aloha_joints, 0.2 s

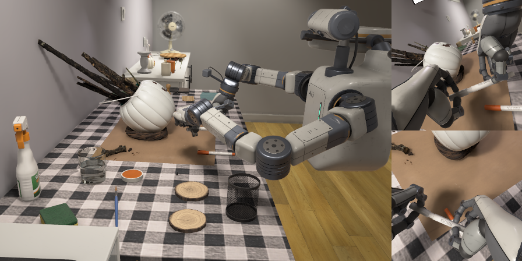R joints 85 58 -74 128 -102 96 -38, 395 -136 93, 9 56 -82, 40 -78 -49, 1, tips 18 33 107, 22 54 109, 7 45 62, -10 43 55, -22 42 51. L joints 70 25 -67 87 99 -43 -17, 475 -106 106, -4 -48 -87, -37 82 -44, 3, tips 16 -33 106, 19 -57 109, 6 -45 63, -10 -43 56, -22 -42 51. Torso joints 406. Camera 539 1021 507, -7 -94 -33, -100 6 3
[1.225, 0.431, -1.174, 1.518, 1.726, -0.758, -0.301, 0.03, 0.016, -0.033, 0.106, 0.019, -0.057, 0.109, 0.006, -0.045, 0.063, -0.010, -0.043, 0.056, -0.022, -0.042, 0.051, 1.489, 1.006, -1.293, 2.239, -1.777, 1.667, -0.662, 0.02, 0.018, 0.033, 0.107, 0.022, 0.054, 0.109, 0.007, 0.045, 0.062, -0.010, 0.043, 0.055, -0.022, 0.042, 0.051, 0.406]

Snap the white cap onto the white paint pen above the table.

[1.211, 0.423, -1.157, 1.489, 1.765, -0.774, -0.320, 0.00, 0.017, -0.046, 0.099, 0.022, -0.039, 0.096, 0.006, -0.044, 0.063, -0.011, -0.042, 0.056, -0.022, -0.042, 0.051, 1.475, 1.032, -1.291, 2.271, -1.809, 1.636, -0.652, 0.00, 0.018, 0.039, 0.103, 0.021, 0.043, 0.101, 0.007, 0.045, 0.062, -0.010, 0.042, 0.056, -0.022, 0.042, 0.051, 0.406]
